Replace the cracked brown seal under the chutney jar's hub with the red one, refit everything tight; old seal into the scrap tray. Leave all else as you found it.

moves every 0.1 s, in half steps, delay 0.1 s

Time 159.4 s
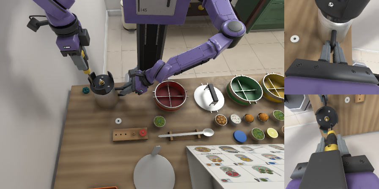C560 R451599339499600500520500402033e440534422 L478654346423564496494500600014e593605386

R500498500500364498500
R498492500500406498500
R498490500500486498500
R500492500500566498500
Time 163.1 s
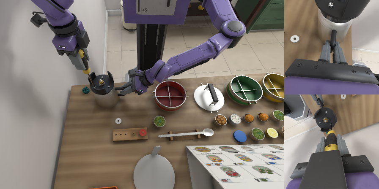C560 R451599339500600500498500400033e443533422 L478654346423564496494500600014e593604386

R500504502500340500500
R500498500500364500500
R498492500500406500500
R498490500500488500500
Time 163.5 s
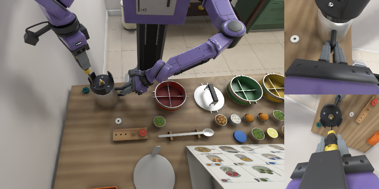C560 R451599340500600500572500430033e433537421 L478654346423564496494500600014e593605386

R500492500500568500500
R502496500500626500500
R500498500500652500500
R500498498500660500500
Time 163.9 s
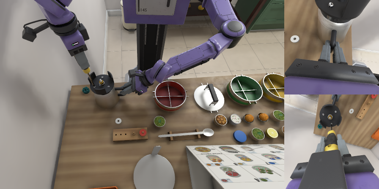C560 R451598340500600500546500411033e435537422 L478654345423564496495500600014e593605386

R498498498500662500500
R498498500500662500500
R498498500500662500500
R498498500500662500500
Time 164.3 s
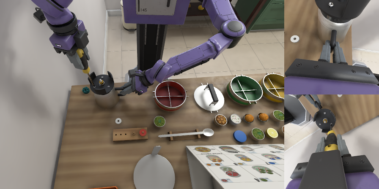C560 R451598339500600500460500408033e445533423 L478654345423564496495500600014e593604386

R498498500500662500500
R498498500500662500500
R500500500500662498500
R500500500500662498500
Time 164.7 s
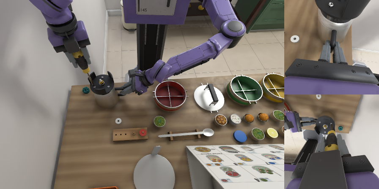C560 R451598339500600500403500474033e456531423 L478654345423564496495500600014e593604386

R500502502500658498500
R498506502502632500500
R500512502500592500500
R500510500500510500500
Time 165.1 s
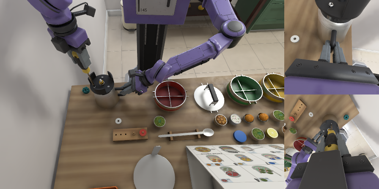C560 R451599340500600500415500553033e464532422 L478654345423564496494500600014e593604386

R500508500500430500500
R500506498500372500500e462496503
R500506498500346500500
R500506498500338500500
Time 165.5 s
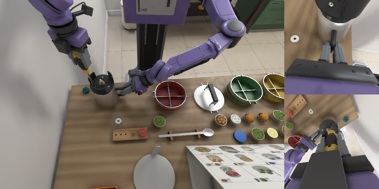C560 R451599340500600500403500524033e463532422 L478654345423564496494500600014e593604386

R500506500500334500500
R500506500500334500500
R500504500500334500500
R500504500500334500500
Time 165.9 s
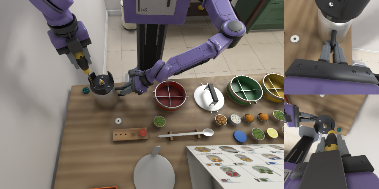C560 R451599339500600500420500440033e454532422 L478654346423564496494500600014e593605386

R500504500500334500500
R500504500500334500500
R500504500500334500500
R500504502500334500500
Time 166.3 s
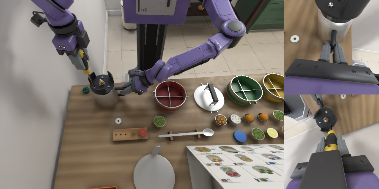C560 R451599339500600500497500400033e443533422 L478654346423564496494500600014e593605386

R500504502500342500500
R500504502500384500500
R498504500500432498500
hold
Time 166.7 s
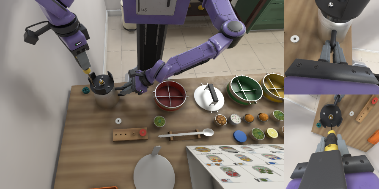C560 R451599340500600500568500427033e434537422 L478654346423564496494500600014e594605386

hold
hold
hold
R502498500500478500500
R502492500500470500500
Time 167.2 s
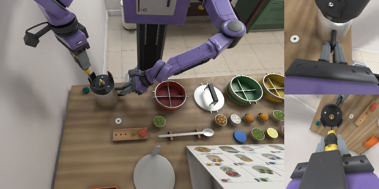C560 R451599340500600500573500431033e432538421 L478654346423564496494500600014e593605386

R502490500500512500500
R500492500500574498500
R500494500500628500500
R500498500500652500500
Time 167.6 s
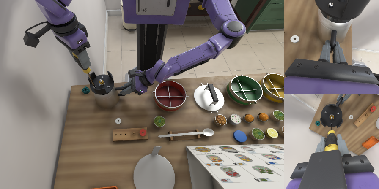C560 R451598340500600500570500429033e433537421 L478654345423564496495500600014e594605386

R498498498502660500500
R498498498500662500500
R496498500500662500500
R498498500500662500500
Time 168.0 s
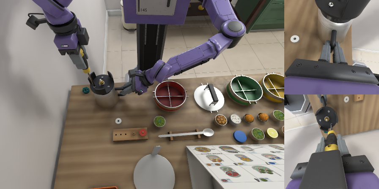C560 R451598339500600500493500400033e443533422 L478654345423564496495500600014e593604386

R498498502502662500500
R498498500502662500500
R498500500500662500500
R500500500500662500500
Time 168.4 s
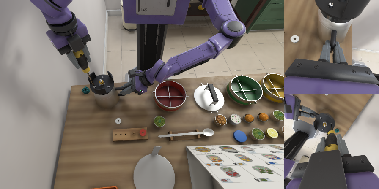C560 R451598340500600500417500444033e453532423 L478654345423564496494500600014e593604386

R500500502500662500500
R500500502500658500500
R500506502500632500500
R500512500500592500500
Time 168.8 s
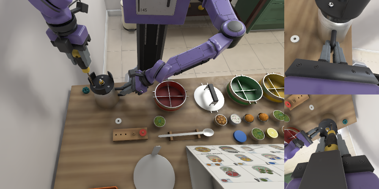C560 R451598340500600500404500529033e463532422 L478654345423564496494500600014e593604386

R500512500500510500500
R498508500500432500500
R500506500500372500500e462494503
R498506500500346500500
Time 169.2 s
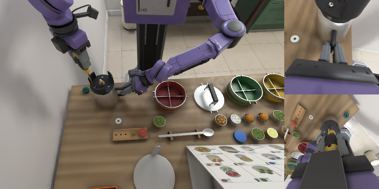C560 R451599340500600500414500551033e465532422 L478654345423564496494500600014e593604386

R500506500500336500500
R500506500500334500500
R500506500500334500500
R500506498500334500500
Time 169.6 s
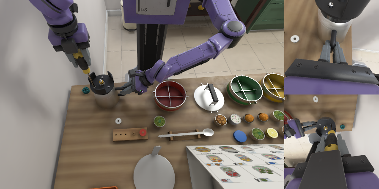C560 R451599340500600499405500469033e457531423 L478654346423564496494500600014e593604386

R500504500500334500500
R500504500500334500500
R500504500500334500500
R500504500500334500500
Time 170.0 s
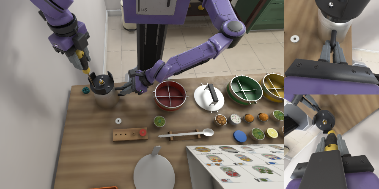C560 R451599340500600500465500406033e446532423 L478654346423564496494500600014e593604386

R500504500500334500500
R500504500500342500500
R500504500500384500500
hold
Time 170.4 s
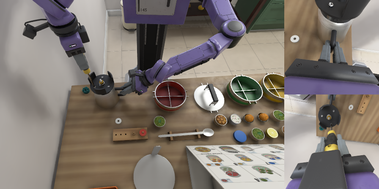C560 R451599340500600500551500414033e435536422 L478654346423564496494500600014e593604386

hold
R500504500500490500500
hold
hold
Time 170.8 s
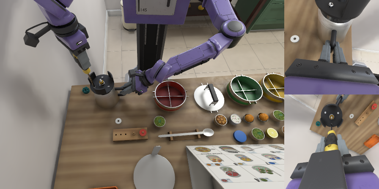C560 R451599340500600500572500431033e432538421 L478654346423564496494500600014e593604386

hold
R500500500
R500496500
R500488500
R498482502500506500500
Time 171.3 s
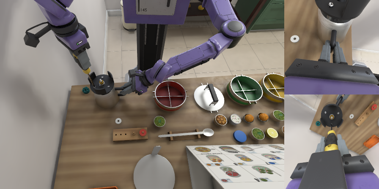C560 R451599340500600500573500432033e432538421 L478654346423564496495500600014e593604386

R498480508500542500500
R497486516500582500500
R499492528500614500500
R503498538500630500500
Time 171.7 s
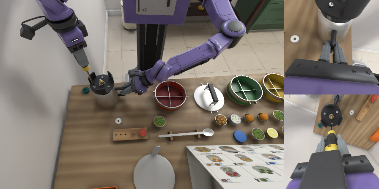C560 R451596341500600500554500416033e434536423 L478654345423564496495500600014e593604386

R508498546500636500500
R516498549500636500500
R526498545502636500500
R533500537502636498500
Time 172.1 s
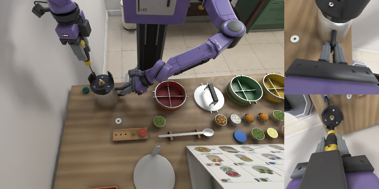C560 R452596348500600499483499402033e442529430 L478654345423564496495500600014e593604386

R531504527502638498500
R525508517500638500500
R516510509500638500500
R508510504500630500500
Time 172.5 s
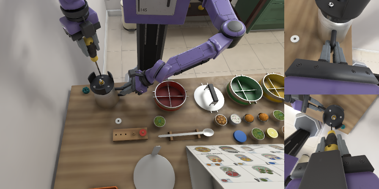C560 R457597352500600500420500441033e454526435 L478654345423564496494500600014e593604386

R502508502500594500500
hold
R500500500500520500500
hold
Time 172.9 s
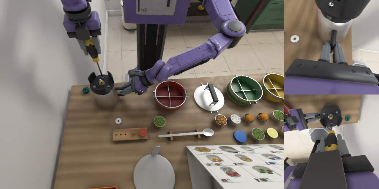C560 R458598353500600500401500486033e463526435 L478654345423564496494500600014e593604386

hold
R500500500
hold
R498502500
R498506500
R498510500
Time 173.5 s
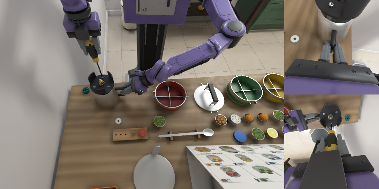C560 R457598353500600500401500488033e464526435 L478654345423564496495500600014e593604386

R500510500500472500500e494502498
R500506500500426500500
R500504500500380500500
R500506500500352500500
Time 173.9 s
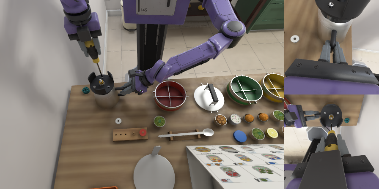C560 R457599353500600500405500468033e462526434 L478654345423564496494500600014e593604386

R500506500500340500500
R500506500500336500500
R500506500500336500500
R500506500500336500500
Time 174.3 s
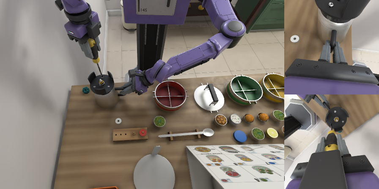C560 R458599353500600500463500407033e450526434 L478654346423564496494500600014e593605386

R498506500500362500500
R498504500500410500500
hold
R500504500
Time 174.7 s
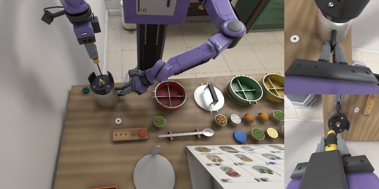C560 R457600353500600500531500405033e438529433 L478654346423564496494500600014e594605386

R500504500500496500500
hold
R500504500500492500500
R502504500500450500500
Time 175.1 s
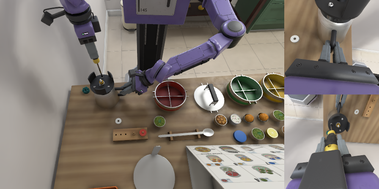C560 R457600353500600500534500406033e437530433 L478654346423564496494500600014e593605386

R502504500500402500500
R502504500500364500500
R500504502500350498500
R500498502500370498500
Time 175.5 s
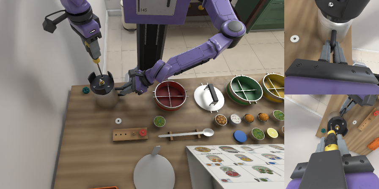C560 R458600353499600500576501435033e431532431 L478654346423564496494500600014e593605386

R500492502500408498500
R500490500500490498500
R500492500500568498500
R500494500500628500500
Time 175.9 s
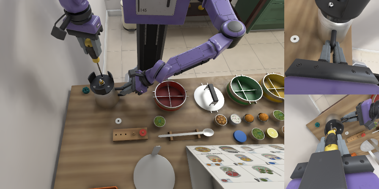C560 R458599353500600500596500471033e424537430 L478654345423564496495500600014e594605386

R500498500502652500500
R500498498502660500500
R500498498500662500500
R498498498500662502500
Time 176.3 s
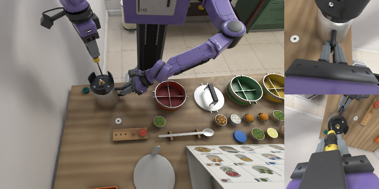C560 R458599353501600500544500410033e434531432 L478654345423564496495500600014e593605386

R498498500500662502500
R498498500500662500500
R498500500500662500500
R498500500500662500500
